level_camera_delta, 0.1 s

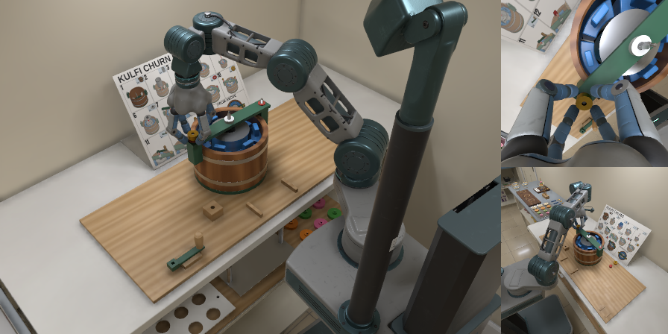R -149 826 1030, 0 100 0, 63 0 -77, 37, tips 0 -28 157, 28 0 157, 0 28 157, -27 0 157. Base. Camera 1039, 0 68 74, 100 0 0

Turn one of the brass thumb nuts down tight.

R500500500500457501499t500501500i500500500m500500500r500500500 B500500500
